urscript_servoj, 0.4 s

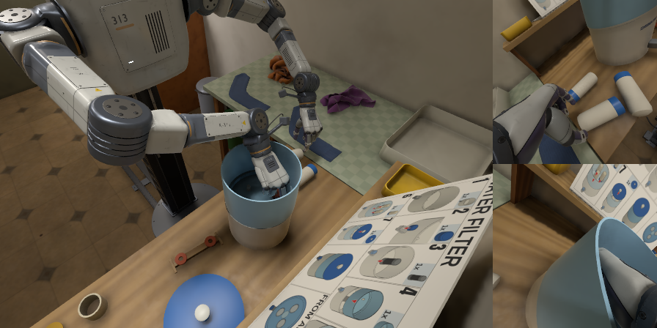R joints 81 -1 -115 85 45 -75 112, 534 83 155, 0 0 -100, 99 -17 0, 29, tips 15 24 124, 23 69 125, 6 68 125, -10 43 55, -22 42 51. L joints -10 67 -21 102 78 -30 -12, 416 359 84, -7 -18 -98, -92 39 0, 39, tips 15 -10 124, 15 -84 125, 6 -43 75, -10 -40 66, -21 -39 60. Torso joints 849. Base. Camera 803 -268 781, -49 44 -75, 68 73 -2
servoj([1.4140, -0.0147, -2.0033, 1.4759, 0.7800, -1.3142, 1.9595]) # right
rq_move(177) # right
set_thumb([0.015, 0.024, 0.124]) # right
set_index([0.023, 0.069, 0.125]) # right
set_middle([0.006, 0.068, 0.125]) # right
set_ring([-0.010, 0.043, 0.055]) # right
set_little([-0.022, 0.042, 0.051]) # right
servoj([-0.1758, 1.1728, -0.3696, 1.7810, 1.3692, -0.5304, -0.2050]) # left
rq_move(152) # left
set_thumb([0.015, -0.010, 0.124]) # left
set_index([0.015, -0.084, 0.125]) # left
set_middle([0.006, -0.043, 0.075]) # left
set_ring([-0.010, -0.040, 0.066]) # left
set_little([-0.021, -0.039, 0.060]) # left
set_torso([0.849])
set_base([0.000, 0.000, 0.0000])

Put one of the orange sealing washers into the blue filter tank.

servoj([1.4297, -0.0097, -1.9882, 1.4948, 0.7915, -1.3318, 1.9539]) # right
rq_move(151) # right
set_thumb([0.015, 0.018, 0.124]) # right
set_index([0.024, 0.074, 0.125]) # right
set_middle([0.006, 0.074, 0.126]) # right
set_ring([-0.010, 0.044, 0.055]) # right
set_little([-0.021, 0.041, 0.052]) # right
servoj([-0.1766, 1.1734, -0.3692, 1.7818, 1.3688, -0.5297, -0.2042]) # left
rq_move(151) # left
set_thumb([0.015, -0.009, 0.124]) # left
